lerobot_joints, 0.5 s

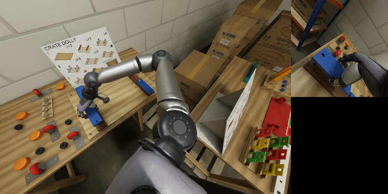R joints 98 58 77 114 -73 -48 -26, 445 -62 111, 0 0 -100, 26 96 0, 42, tips 12 11 104, 20 66 105, 5 67 105, -9 36 47. Torso joints 734. Base. Head -54 57. Camera 93 -58 594, 31 -44 -84, -81 -58 0
{"j1.pos": 98.0, "j2.pos": 57.7, "j3.pos": 77.0, "j4.pos": 113.8, "j5.pos": -73.2, "j6.pos": -48.2, "j7.pos": -26.1, "grip.pos": 53, "thumb_x.pos": 12.4, "thumb_y.pos": 11.5, "thumb_z.pos": 104.4, "index_x.pos": 20.2, "index_y.pos": 66.4, "index_z.pos": 105.3, "middle_x.pos": 5.2, "middle_y.pos": 66.7, "middle_z.pos": 105.0, "ring_x.pos": -8.6, "ring_y.pos": 35.7, "ring_z.pos": 47.2, "t1.pos": 734.5, "forward.pos": 0.0, "left.pos": 0.0, "turn_left.pos": 0.0, "pan.pos": -54.3, "tilt.pos": 57.3}

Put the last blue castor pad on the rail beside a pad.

{"j1.pos": 96.1, "j2.pos": 56.1, "j3.pos": 76.2, "j4.pos": 111.5, "j5.pos": -73.4, "j6.pos": -46.4, "j7.pos": -28.1, "grip.pos": 35, "thumb_x.pos": 14.7, "thumb_y.pos": 34.9, "thumb_z.pos": 99.6, "index_x.pos": 19.1, "index_y.pos": 53.8, "index_z.pos": 103.5, "middle_x.pos": 4.9, "middle_y.pos": 54.9, "middle_z.pos": 102.2, "ring_x.pos": -8.6, "ring_y.pos": 35.7, "ring_z.pos": 47.1, "t1.pos": 734.5, "forward.pos": -0.2, "left.pos": 0.0, "turn_left.pos": 0.0, "pan.pos": -54.2, "tilt.pos": 57.2}
